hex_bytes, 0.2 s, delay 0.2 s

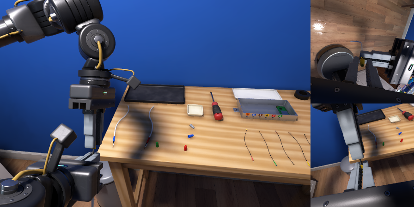R -151 340 250, 10 57 81, 99 0 -13, 5. L -147 312 276, -7 82 -57, -20 -57 -80, 17. Camera 526, -2 61 79, 100 4 0

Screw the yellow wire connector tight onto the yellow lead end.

800800800800800800FFE8028027FC7FF8057F0D79
